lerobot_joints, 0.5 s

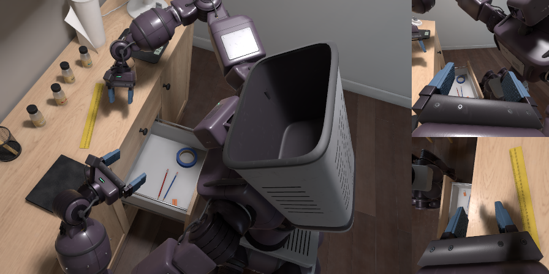R joints 145 80 -111 107 -38 56 -72, 694 -161 928, -18 57 -80, 96 27 -2, 55. L joints 66 46 11 131 -48 81 -28, 510 142 1060, -40 -90 -17, -91 41 0, 94. Torso joints 67. Camera 265 480 1835, 8 -55 -83, -95 -29 10
{"right_j1.pos": 144.6, "right_j2.pos": 80.4, "right_j3.pos": -111.1, "right_j4.pos": 106.6, "right_j5.pos": -38.4, "right_j6.pos": 55.6, "right_j7.pos": -72.4, "right_grip.pos": 58, "left_j1.pos": 66.4, "left_j2.pos": 46.0, "left_j3.pos": 10.5, "left_j4.pos": 131.4, "left_j5.pos": -48.4, "left_j6.pos": 81.2, "left_j7.pos": -28.2, "left_grip.pos": 100, "t1.pos": 67.0}

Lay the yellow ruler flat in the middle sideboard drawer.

{"right_j1.pos": 140.5, "right_j2.pos": 66.5, "right_j3.pos": -107.7, "right_j4.pos": 82.6, "right_j5.pos": -34.4, "right_j6.pos": 64.0, "right_j7.pos": -80.0, "right_grip.pos": 58, "left_j1.pos": 66.1, "left_j2.pos": 45.9, "left_j3.pos": 10.4, "left_j4.pos": 131.3, "left_j5.pos": -48.5, "left_j6.pos": 81.3, "left_j7.pos": -28.4, "left_grip.pos": 100, "t1.pos": 67.9}
